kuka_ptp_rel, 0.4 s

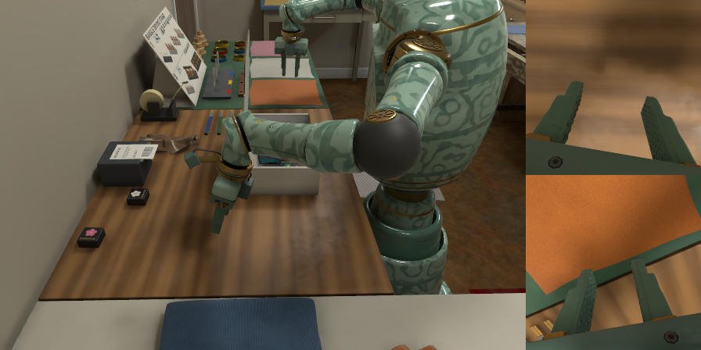R joints 94 76 -91 119 116 -102 -15, 418 -368 113, 0 -1 -100, -100 1 0, 35. L joints 111 82 -118 118 91 -77 63, 449 423 79, 25 7 -97, 2 -100 -7, 57. Torso joints 267. Base. Camera 224 1051 648, 17 -81 -57, -98 -20 0

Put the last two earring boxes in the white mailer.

R: PTP_REL {A1 0.13, A2 0.01, A3 0.05, A4 0.01, A5 0.16, A6 -0.15, A7 0.05}
L: PTP_REL {A1 2.96, A2 -6.15, A3 -3.71, A4 -5.08, A5 -1.63, A6 1.91, A7 16.50}
SET_torso({t1 -0.8})
